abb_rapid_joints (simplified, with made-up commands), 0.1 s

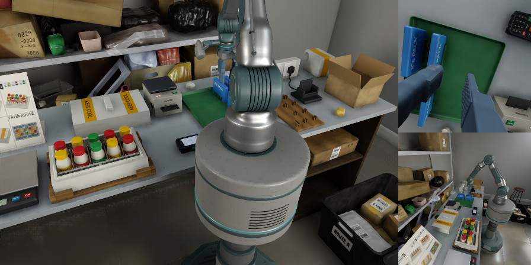R joints 10 31 114 1 35 -19, 514 -79 200, 0 1 -100, -15 99 1, 34. Torso joints 241. Base. Camera -651 340 790, 79 -21 -58, -25 -97 1
MoveAbsJ [9.7,30.9,114.4,1.2,34.7,-19.1], v10, fine, tool0;
g_MoveTo 34.4;
Set_torso [241.3];
Set_base [0.0,0.0,0.0];

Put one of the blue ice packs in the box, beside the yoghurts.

MoveAbsJ [14.0,36.1,109.1,0.3,34.6,-23.7], v400, fine, tool0;
Set_base [0.1,0.0,0.0];
